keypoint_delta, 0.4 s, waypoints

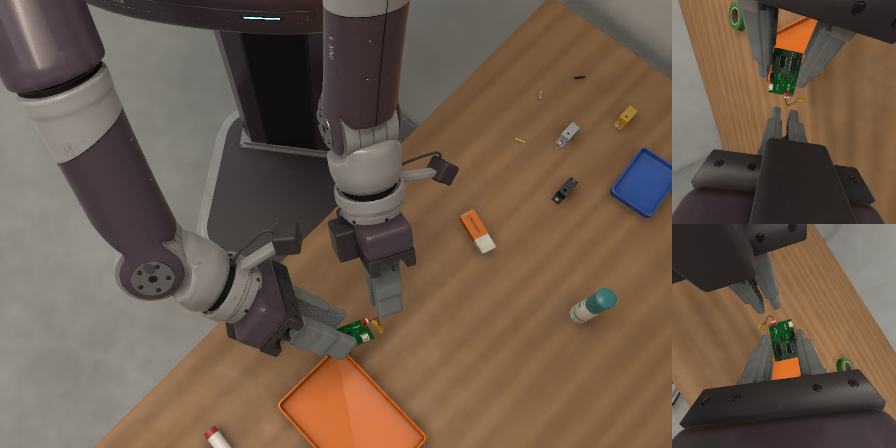R -9 705 126, 75 62 -20, 25 -56 -79, 34. L 47 704 163, 14 80 -58, -30 59 75, 12. Camera 1695, -1 94 34, 100 1 0

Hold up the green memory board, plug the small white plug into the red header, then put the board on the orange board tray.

R500500501503494491497505507 L543483521507506511522492496
